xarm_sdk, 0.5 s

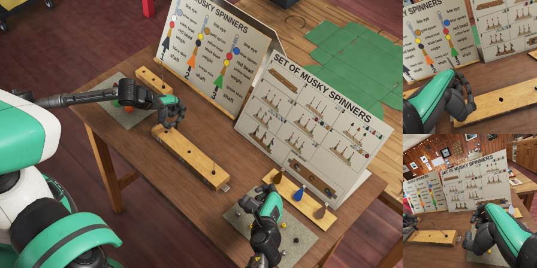R 490 -264 155, 12 81 -58, 99 -15 1, 11, tips 18 28 106, 18 65 107, 6 43 74, -10 40 66, -22 39 60. L 541 87 82, 3 -37 -93, -99 -11 1, 1, tips 18 -34 106, 19 -57 108, 7 -44 67, -10 -42 59, -21 -40 54. Base. Camera -10 -590 1181, 42 43 -80, 72 -69 1
right.set_servo_cartesian([490.1, -264.4, 154.5, 179.2, -54.8, 82.3])
right.set_gripper_position(98)
right.move_thumb(17.5, 28.1, 106.1)
right.move_index(17.5, 65.1, 107.5)
right.move_middle(6.1, 43.4, 74.4)
right.move_ring(-10.0, 40.2, 66.0)
right.move_little(-21.5, 39.1, 59.6)
left.set_servo_cartesian([541.4, 87.1, 81.6, 179.6, -21.5, -83.8])
left.set_gripper_position(10)
left.move_thumb(18.1, -34.4, 105.9)
left.move_index(19.2, -56.7, 108.0)
left.move_middle(6.6, -44.3, 66.5)
left.move_ring(-10.1, -41.8, 59.4)
left.move_little(-21.3, -40.3, 54.0)
base.move(0.0, 0.0, 0.0)

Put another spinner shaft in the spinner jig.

right.set_servo_cartesian([489.9, -264.2, 154.5, 179.2, -54.8, 82.3])
right.set_gripper_position(96)
right.move_thumb(17.5, 28.0, 106.1)
right.move_index(17.5, 64.3, 107.5)
right.move_middle(6.0, 43.5, 74.6)
right.move_ring(-10.1, 40.5, 66.6)
right.move_little(-20.9, 39.1, 60.3)
left.set_servo_cartesian([522.6, 16.9, 59.1, 179.9, -21.8, -85.2])
left.set_gripper_position(5)
left.move_thumb(18.1, -35.4, 105.9)
left.move_index(19.5, -54.2, 106.9)
left.move_middle(6.7, -44.4, 67.3)
left.move_ring(-10.2, -41.8, 59.7)
left.move_little(-20.9, -40.3, 54.4)
base.move(0.0, 0.1, 0.0)
